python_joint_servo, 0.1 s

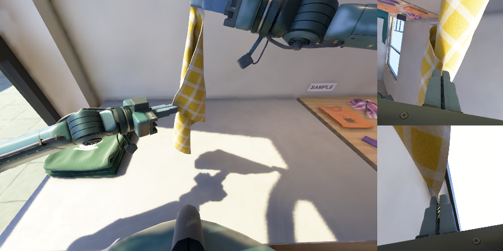R joints 123 48 -107 107 -125 -13 -122, 502 -19 1336, 39 91 14, -92 39 1, 2. L joints 60 58 -66 129 41 -21 35, 461 47 1098, 57 -81 -16, 82 57 1, 2. Torso joints 403. Base. Head 0 41. Camera 113 0 1339, 75 0 -66, 0 -100 0
right.servo_j([2.140, 0.843, -1.869, 1.876, -2.175, -0.220, -2.123])
right.gripper.move(0.002)
left.servo_j([1.040, 1.009, -1.151, 2.260, 0.707, -0.371, 0.618])
left.gripper.move(0.002)
torso.move(0.403)
base.move(0.000, 0.000, 0.000)
head.move(-0.001, 0.722)

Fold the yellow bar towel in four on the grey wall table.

right.servo_j([1.907, 0.904, -1.552, 1.975, -2.129, 0.057, -2.283])
right.gripper.move(0.003)
left.servo_j([1.194, 1.064, -1.283, 2.238, 0.916, -0.294, 0.488])
left.gripper.move(0.000)
head.move(-0.001, 0.723)
